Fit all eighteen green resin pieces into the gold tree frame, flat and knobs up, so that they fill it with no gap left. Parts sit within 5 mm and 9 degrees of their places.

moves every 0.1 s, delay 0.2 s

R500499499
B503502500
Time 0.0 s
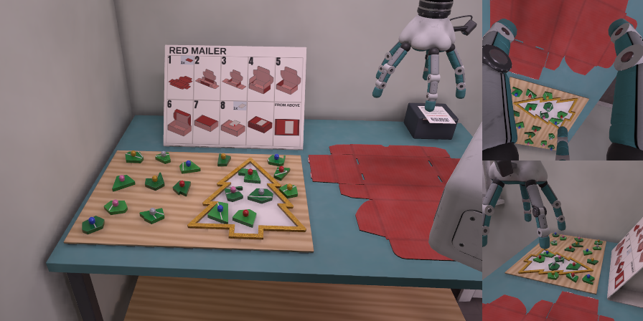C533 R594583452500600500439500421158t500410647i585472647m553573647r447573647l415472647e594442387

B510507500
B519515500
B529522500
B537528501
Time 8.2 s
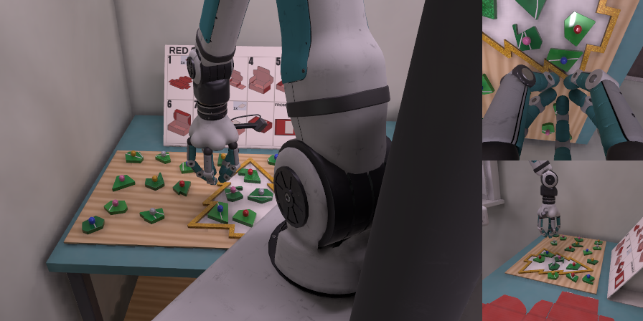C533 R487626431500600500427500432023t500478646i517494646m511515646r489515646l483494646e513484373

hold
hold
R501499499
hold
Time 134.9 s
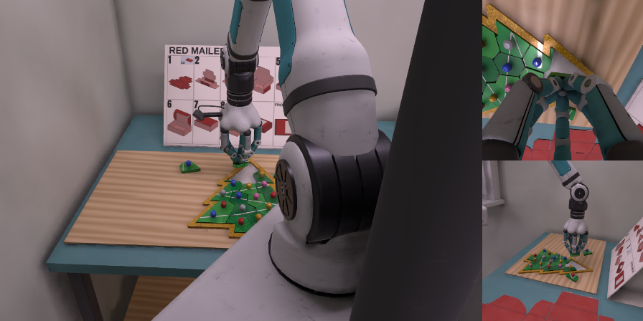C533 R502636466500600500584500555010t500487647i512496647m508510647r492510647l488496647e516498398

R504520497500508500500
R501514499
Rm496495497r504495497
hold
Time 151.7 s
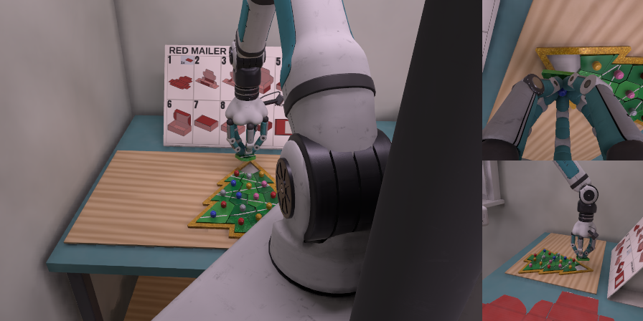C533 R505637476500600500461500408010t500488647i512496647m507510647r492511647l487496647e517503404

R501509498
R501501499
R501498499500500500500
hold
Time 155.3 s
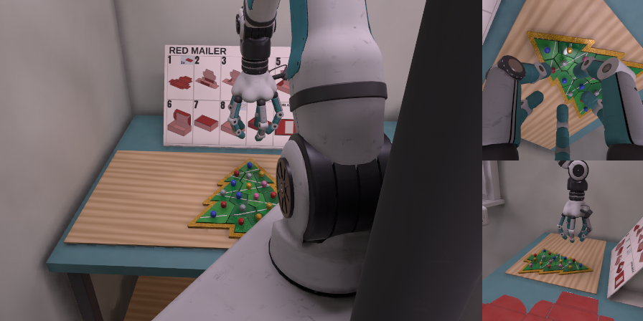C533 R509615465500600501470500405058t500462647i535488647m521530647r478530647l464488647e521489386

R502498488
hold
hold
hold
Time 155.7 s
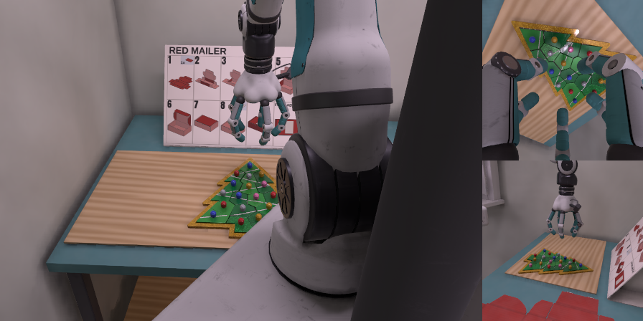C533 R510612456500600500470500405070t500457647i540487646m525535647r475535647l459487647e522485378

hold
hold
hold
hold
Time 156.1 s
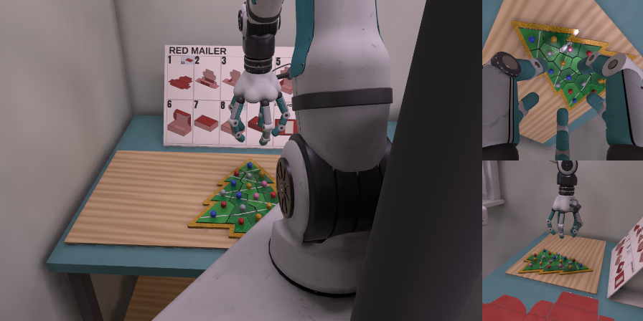C533 R510612456500600500470500405070t500457647i540487646m525535647r475535647l459487647e522485378

hold
hold
hold
hold
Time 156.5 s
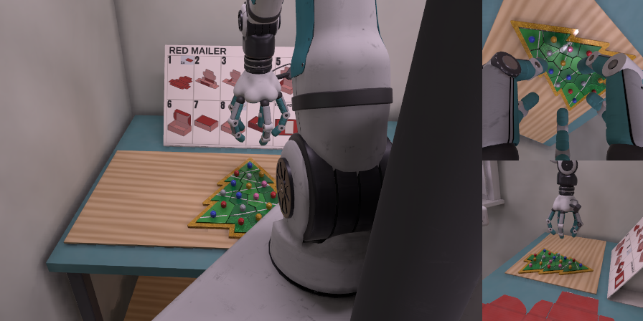C533 R510612456500600500470500405070t500457647i540487646m525535647r475535647l459487647e522485378

hold
hold
hold
hold
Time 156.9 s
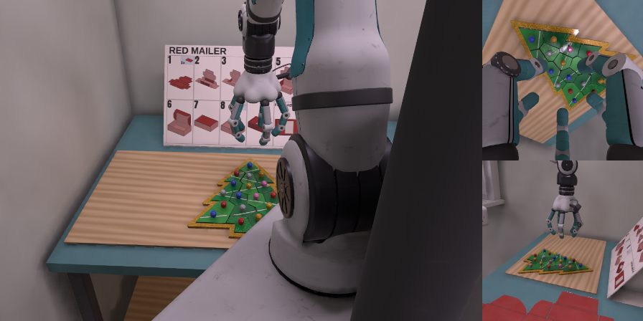C533 R510612456500600500470500405070t500457647i540487646m525535647r475535647l459487647e522485378

done
